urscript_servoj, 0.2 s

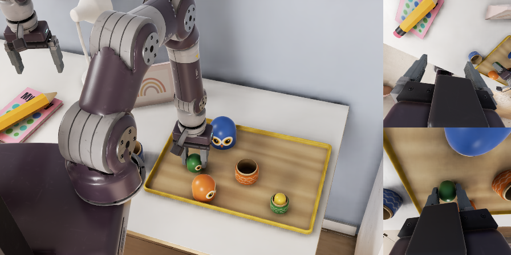R joints 22 50 43 82 5 5 -15, 379 -318 30, -1 2 -100, -21 -98 -2, 43. L joints -16 31 18 88 0 42 15, 489 61 276, 0 0 -100, 0 -100 0, 94. Torso joints 705. Base. Camera -473 -416 1053, 69 8 -72, 4 -100 -7
servoj([0.3811, 0.8696, 0.7478, 1.4395, 0.0881, 0.0900, -0.2604]) # right
rq_move(139) # right
servoj([-0.2729, 0.5410, 0.3201, 1.5400, 0.0072, 0.7299, 0.2678]) # left
rq_move(0) # left
set_torso([0.705])
set_base([0.000, 0.000, 0.0000])

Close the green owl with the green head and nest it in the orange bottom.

servoj([0.3823, 0.8674, 0.7512, 1.4392, 0.0995, 0.0872, -0.2725]) # right
rq_move(166) # right
